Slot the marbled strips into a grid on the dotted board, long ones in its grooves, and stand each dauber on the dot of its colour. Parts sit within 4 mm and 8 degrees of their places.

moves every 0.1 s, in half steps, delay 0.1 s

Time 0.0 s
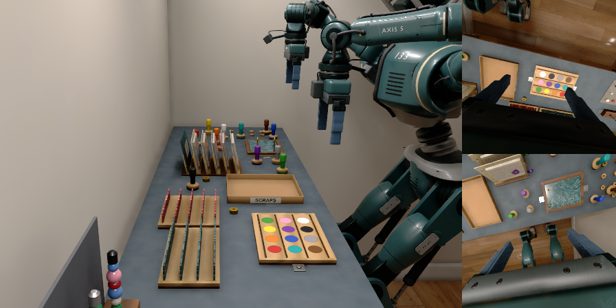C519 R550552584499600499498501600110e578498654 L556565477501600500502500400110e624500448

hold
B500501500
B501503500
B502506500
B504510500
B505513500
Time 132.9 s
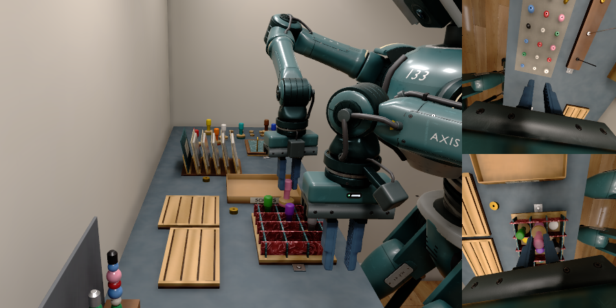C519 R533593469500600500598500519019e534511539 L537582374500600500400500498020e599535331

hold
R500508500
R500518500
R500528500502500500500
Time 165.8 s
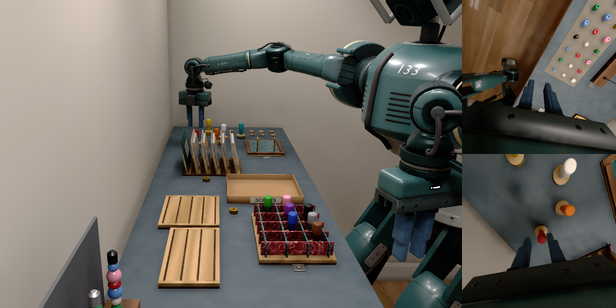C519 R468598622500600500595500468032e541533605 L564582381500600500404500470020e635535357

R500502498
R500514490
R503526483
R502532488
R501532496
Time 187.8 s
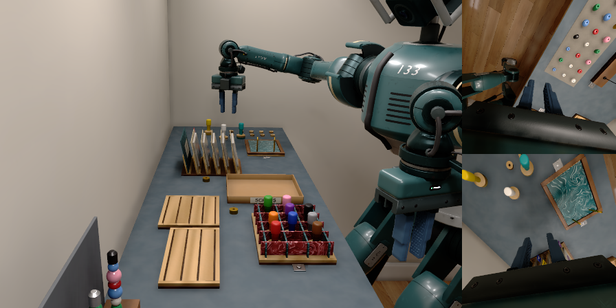C519 R498583618500600499595499468032e571543619 L564582381500600500404500470020e635535357

R481526600
R484540592
R486550579
R490554552
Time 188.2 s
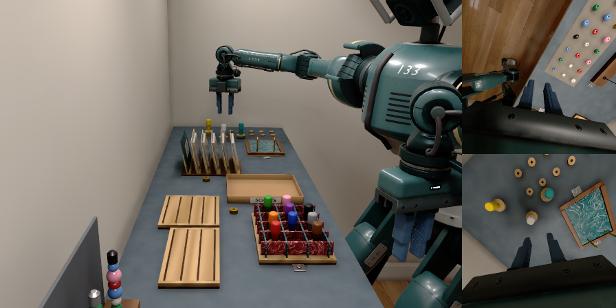C519 R495590636500600499595499468032e568541618 L564582381500600500404500470020e635535357

R494548525
R495528509
hold
R498500498
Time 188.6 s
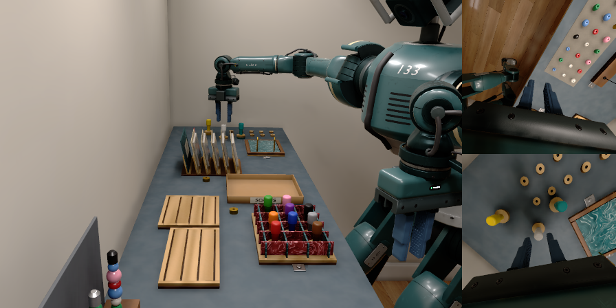C519 R494598642500600500595500468032e565540617 L564582381500600500404500470020e635535357

hold
hold
hold
R500516500
R498532500
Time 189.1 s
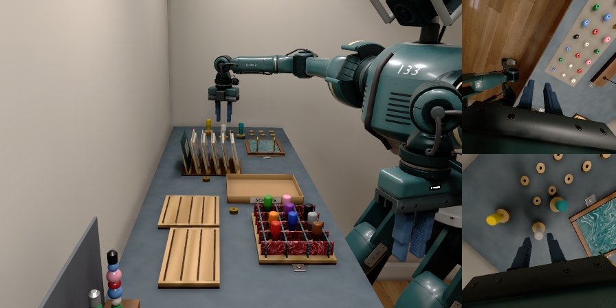C519 R494598641500600500595500468032e565540617 L564582381500600500404500470020e635535357

R498538500
R498532498
R500518498
hold
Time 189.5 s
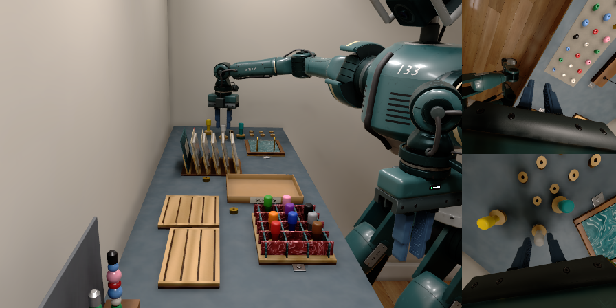C519 R494605641500600500595500468032e564540617 L564582381500600500404500470020e635535357

hold
R500500500500500500482
hold
hold
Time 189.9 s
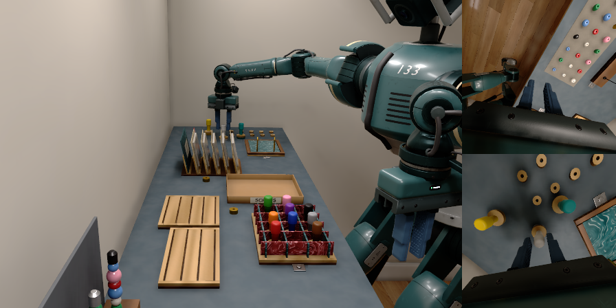C519 R494605641500600500595500468026e564540617 L564582381500600500404500470020e635535357

hold
hold
R500500502500500500493
hold
R500500500500500500504
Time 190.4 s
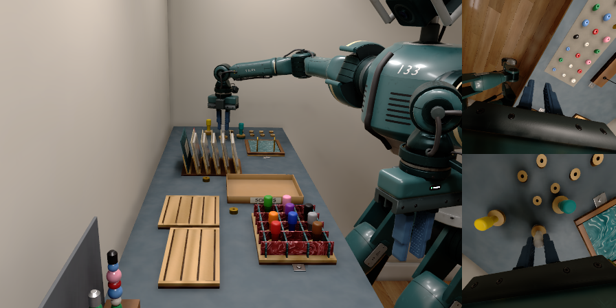C519 R494606641500600500595500468019e564540617 L564582381500600500404500470020e635535357

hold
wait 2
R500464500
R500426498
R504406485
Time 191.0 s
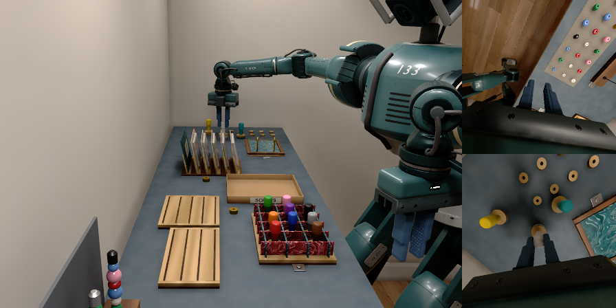C519 R493600641500600500595500468019e564540617 L564582382500600500404500470020e635535357

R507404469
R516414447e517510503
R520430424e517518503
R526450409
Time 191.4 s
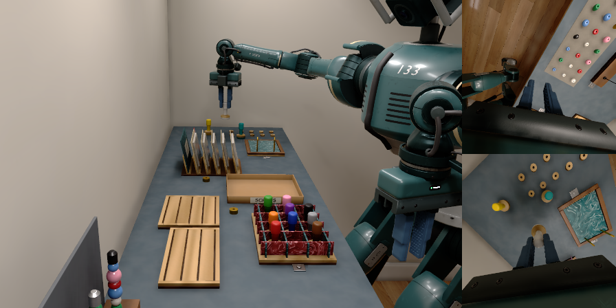C519 R496581633499600500595501468019e568541618 L564582381500600500404500470020e635535357

R529464400
R530476396498502498490
R530484394
R530492392500500498504
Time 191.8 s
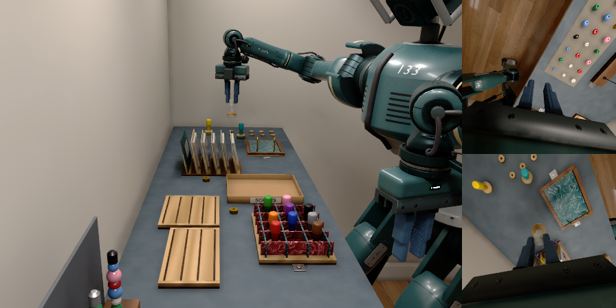C519 R502573611500600500595501468018e572544619 L564582381500600500404500470020e635535357

R529498390e500504500
R531502390e494504499
R531502390
R531506390
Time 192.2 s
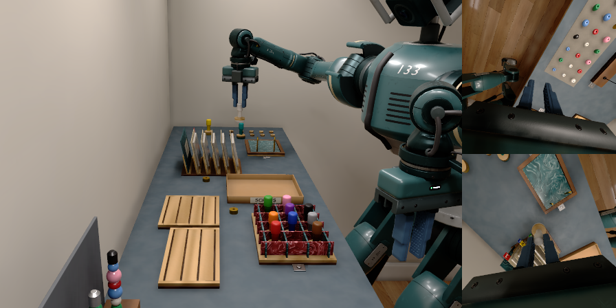C519 R509572588500600501595501468019e572544619 L564582381500600500404500470020e635535357

R531510390
R529512390
R529512390496500501500
R531514390
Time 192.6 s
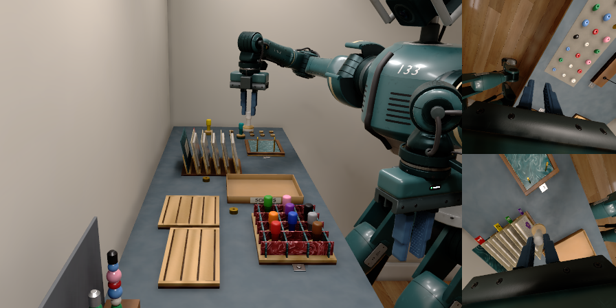C519 R516574562500600501595501468019e564538617 L564582381500600500404500470020e635535357

R533516390
R531516390e427448463
R531516390
R532516392
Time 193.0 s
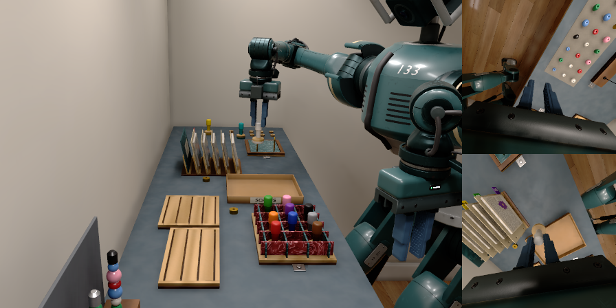C519 R522577542500600501595501468019e553531612 L564582381500600500404500470020e635535357

R534518391498498498500
R533516390
R533516390e417452398
R533516390e425456386
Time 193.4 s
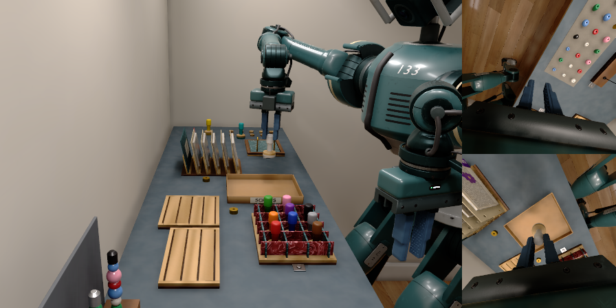C519 R529580519500600501595501468019e534519597 L564582381500600500404500470020e635535357

R533516390e434466379
R533516390e445476371
R534516391
R534518391
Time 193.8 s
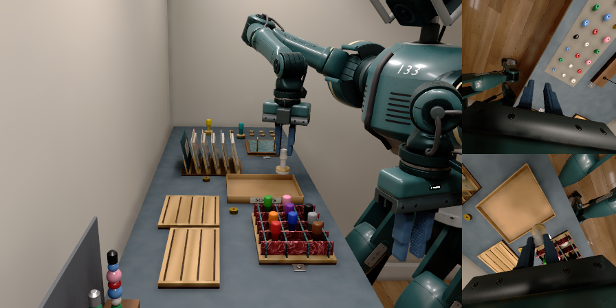C519 R535583496500600501595501468019e520511571 L564582381500600500404500470020e635535357

R534520391
R531526400
R528530411e496510397
R519534440e499512429
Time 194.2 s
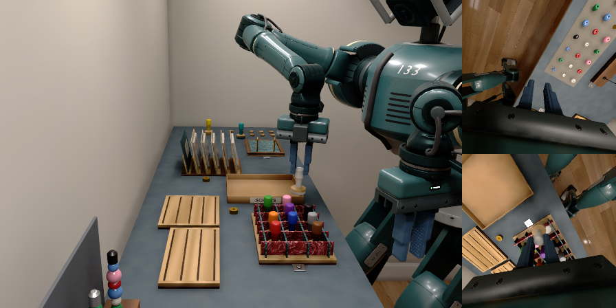C519 R542588472500600501595500468019e515512538 L564582381500600500404500470020e635535357

R509534470
R504522489
hold
hold
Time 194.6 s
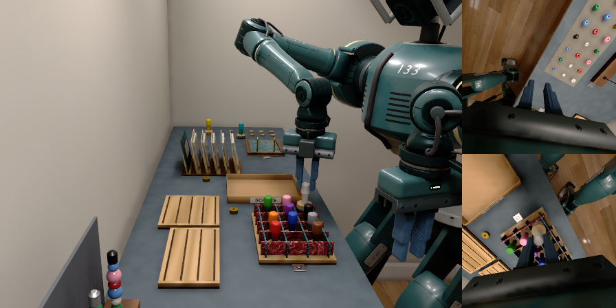C519 R543593468500600500595500468019e514514533 L564582382500600500404500470020e635535357

hold
R500502502
R501506504498500500500
R501520504
R500532502
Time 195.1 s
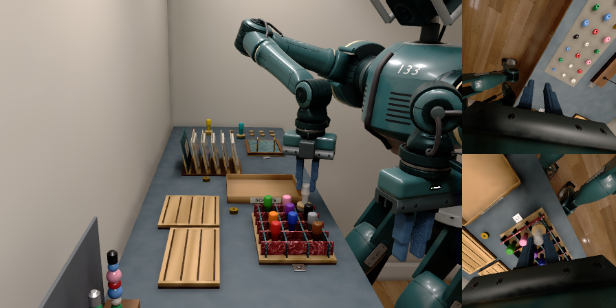C519 R544594469500600499595500468019e514514534 L564582381500600500404500470020e635535357

R500532500
R500526498
R502518500
R500512500
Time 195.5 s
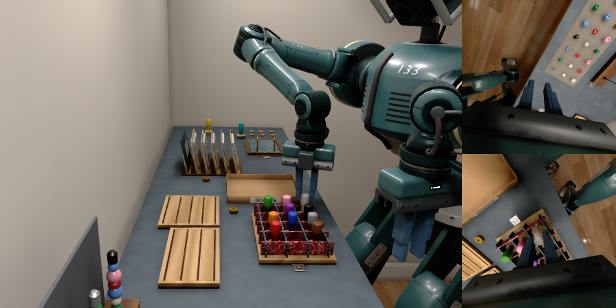C519 R544600469500600499595499468019e513518532 L564582381500600500404500470020e635535357

R500506500
hold
hold
R498506500500500498513
hold
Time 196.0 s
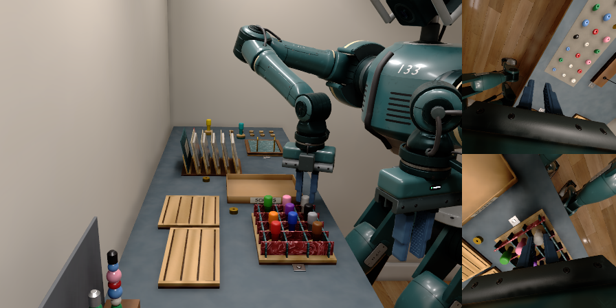C519 R544601469500600499595500468019e513518532 L564582381500600500404500470020e635535357

R500502500500500500500
hold
hold
hold
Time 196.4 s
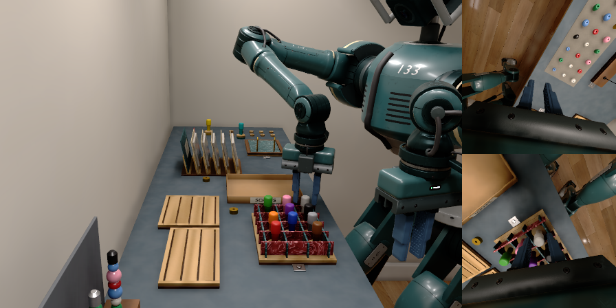C519 R544601469501600499595499468032e513519532 L564582381500600500404500470020e635535357

R496468511
R490440526
R479448558
R469474588
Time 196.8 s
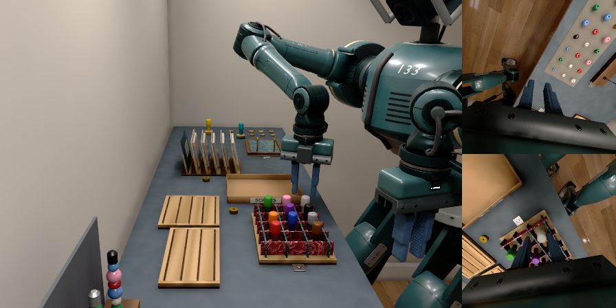C519 R542593473500600499595499468032e514514541 L564582381500600500404500470020e635535357

R466488605e513492619
R466490609e524496626
R468490606e534504626
R468490608502500500500
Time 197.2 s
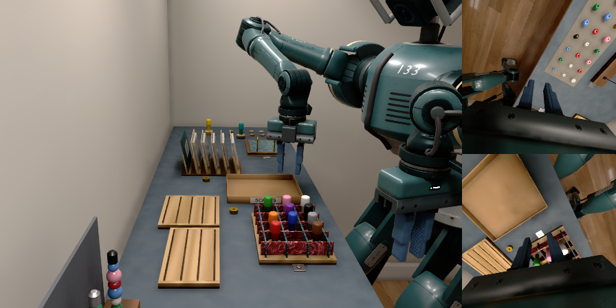C519 R535590495501600499595499468032e518514569 L564582381500600500404500470020e635535357

R468492608
R469492610
R471490610
R471490610
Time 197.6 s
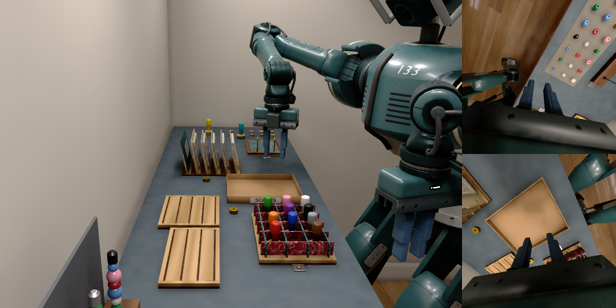C519 R529588515501600498595499468032e529518590 L564582381500600500404500470020e635535357

R473492610
R473492612
R475490613504500499500
R477490613
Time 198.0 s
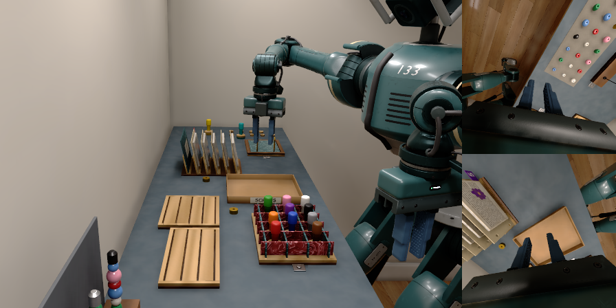C519 R523586542501600498595499468032e555533613 L564582381500600500404500470020e635535357

R477490613
R479490613e576554520
R481490612
R483492610
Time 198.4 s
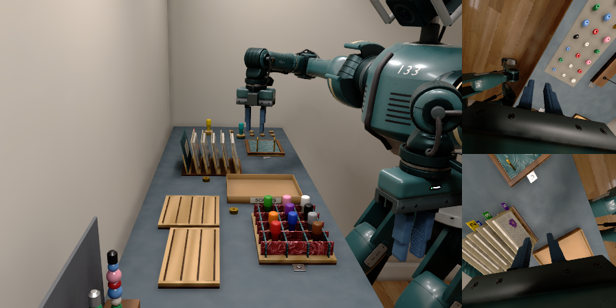C519 R519584566500600499595499469032e572545619 L564582381500600500404500470020e635535357

R483492612502502500500
R483492614e543500505
R486494616e539482506
R486494616e531478505
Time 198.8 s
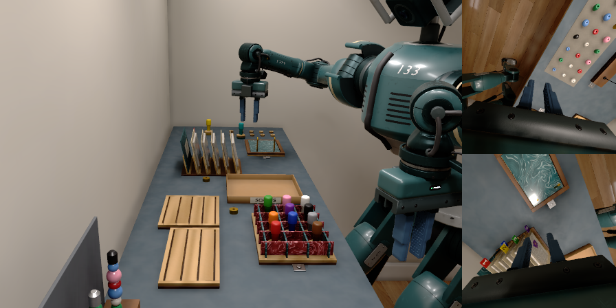C519 R516582586500600498595499468032e580548620 L564582381500600500404500470020e635535357

R485496614502500500500
R487500613
R489504613
R492508615
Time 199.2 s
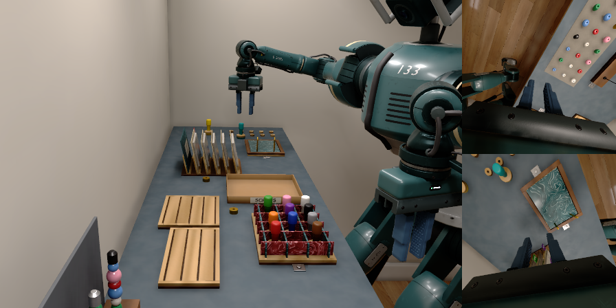C519 R513582614500600499595499468032e586545621 L564582381500600500404500470020e635535357

R491516613e490498500
R491524609e482500499
R493538600
R496552588
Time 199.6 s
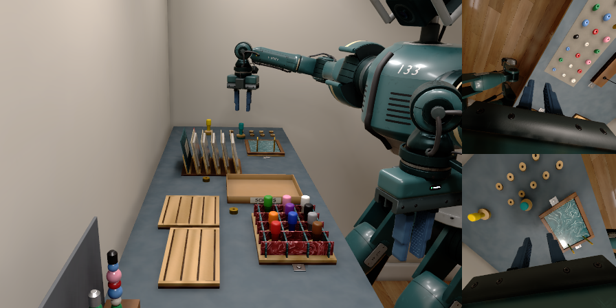C519 R512585635500600499595499468032e584544620 L564582381500600500404500470020e635535357

R497556559
R497550531
R498530512
hold
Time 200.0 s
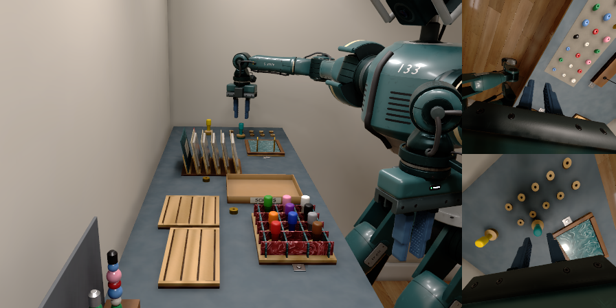C519 R511598648500600499595500468032e581543620 L564582381500600500404500470020e635535357

hold
hold
hold
R500516500
R500534502
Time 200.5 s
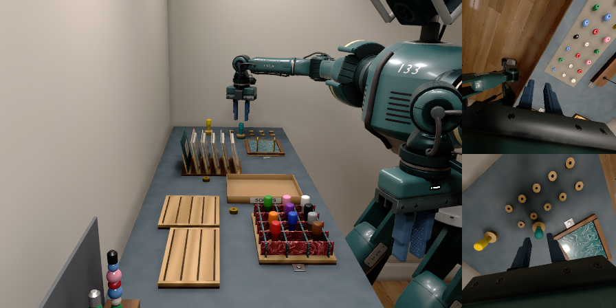C519 R511598648500600500595500468032e581543620 L564582381500600500404500470020e635535357

R500538502
R500532500
R500518500e496506501
Re498508500
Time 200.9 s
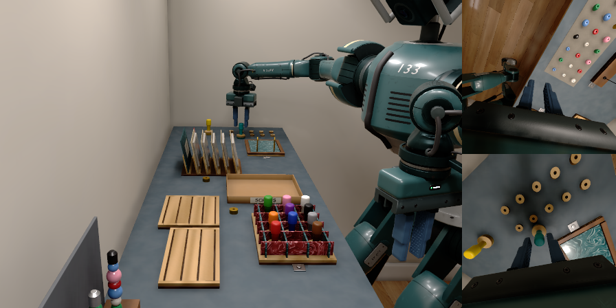C519 R511605648500600500595500468032e580543620 L564582381500600500404500470020e635535357

hold
R500500500500498500482
hold
hold
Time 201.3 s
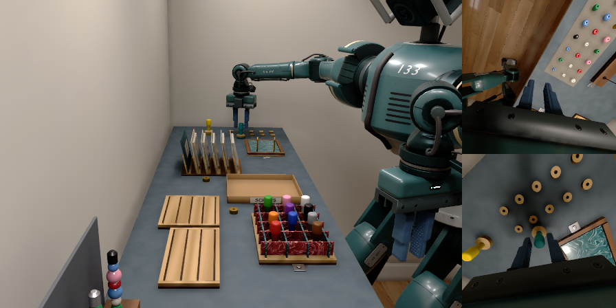C519 R511606649500600500595500469026e580544620 L564582381500600500404500470020e635535357

hold
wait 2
R500498500500500500493
hold
R500500500500500500504
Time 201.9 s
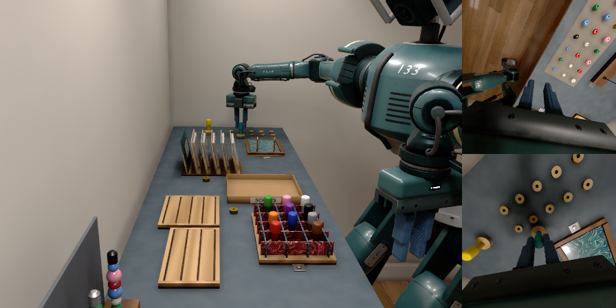C519 R511606649500600500595500469019e580544620 L564582381500600500404500470020e635535357

hold
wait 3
R500464500
R499430496
R503414477
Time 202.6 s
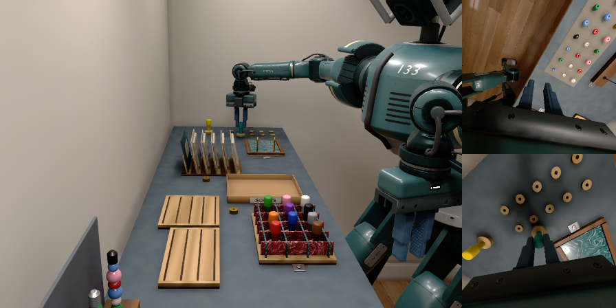C519 R511603649500600500595500469019e580543620 L564582382500600500404500470020e635535357

R505420453
R509446426e520510501
R511476403500502498500e524516500
R510494393e524510500
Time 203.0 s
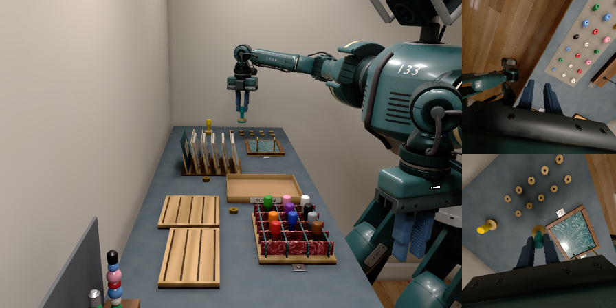C519 R512587639500600500595500469019e584544621 L564582381500600500404500470020e635535357

R511498391e514506500
R511496391e508506499
R511496389498500500500e502502500
R511498389e496498501
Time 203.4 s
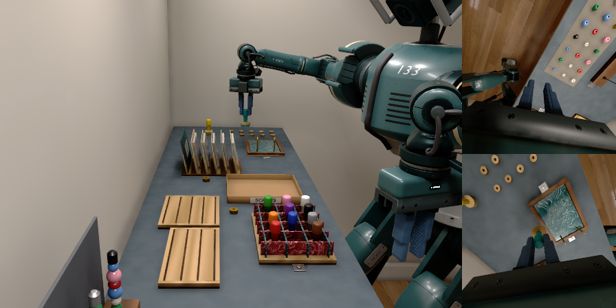C519 R514585616500600500595500468019e588545620 L564582381500600500404500470020e635535357

R511498389e486500500
R511498389e471496498
R511498391
R511496389
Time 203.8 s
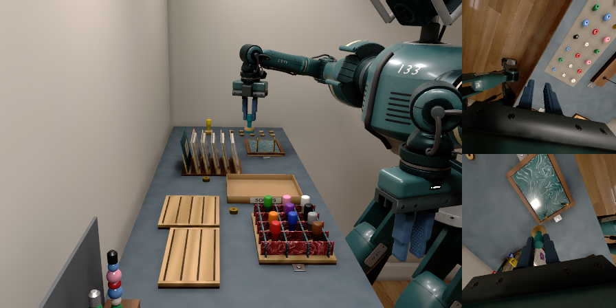C519 R517584592500600500595500468019e585545620 L564582381500600500404500470020e635535357

R511496389
R509496391
R511496391
R511496389
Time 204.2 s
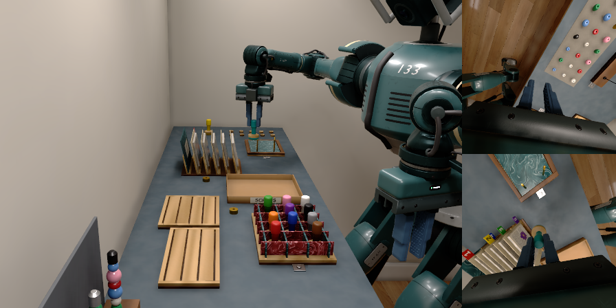C519 R520583569501600500595499468019e573540619 L564582381500600500404500470020e635535357

R511496389
R511496391
R509496391e401466447
R511496389e401458437
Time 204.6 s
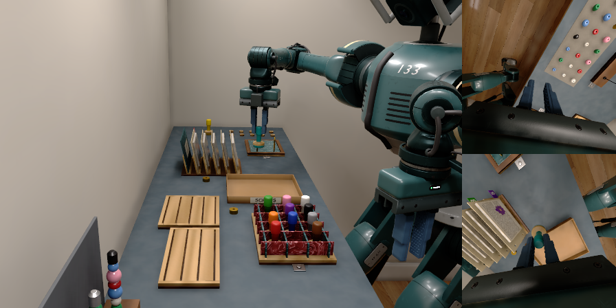C519 R522582545501600500595499468019e553534613 L564582381500600500404500470020e635535357

R511494389498500502500
R511494391
R511496391
R509496391
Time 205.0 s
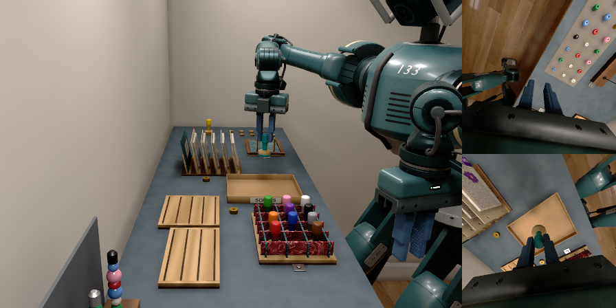C519 R525581521500600500595500468019e532526596 L564582381500600500404500470020e635535357

R511496391e438472390
R511496391e450474388
R511494391e460480385
R511494391e470486385
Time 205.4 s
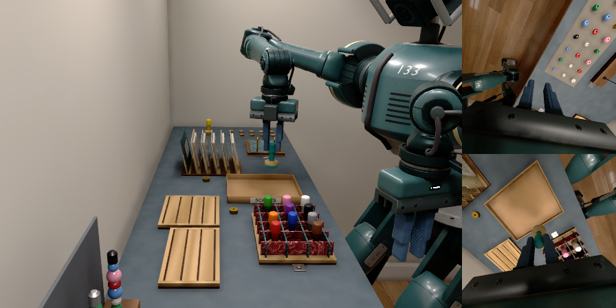C519 R527580498501600500595500468019e518520572 L564582381500600500404500470020e635535357

R511496391498498500500
R511496391
R512496393
R512494393
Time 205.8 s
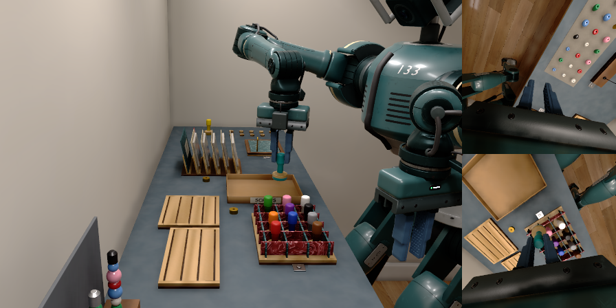C519 R530579471501600500595499469019e513518541 L564582381500600500404500470020e635535357

R512496393
R512504393
R511516399
R506542420
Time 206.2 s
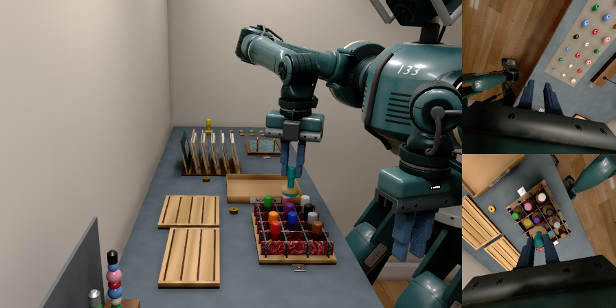C519 R533579451501600500595499469019e515519523 L564582381500600500404500470020e635535357

R503564445498500500500
R500560474
R499544492
R498522498
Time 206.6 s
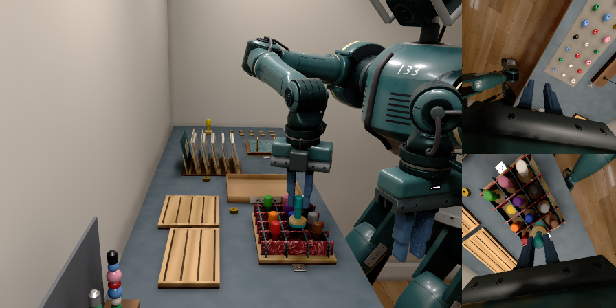C519 R534590438501600500595499469019e518526511 L564582381500600500404500470020e635535357

R498508500
hold
hold
R500508500502500500500
